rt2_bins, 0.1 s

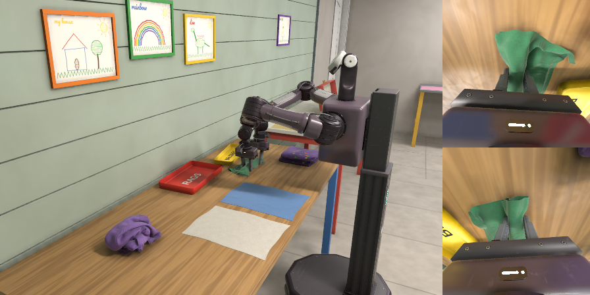R 514 -80 796, -1 16 -99, -100 1 1, 30. L 515 37 796, -1 -16 -99, 100 -1 -1, 29. Base. Camera -280 1641 1486, 49 -82 -31, -86 -51 0

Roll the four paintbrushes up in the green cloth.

0 129 127 128 128 128 128 186 129 128 127 128 128 128 187 128 128 128
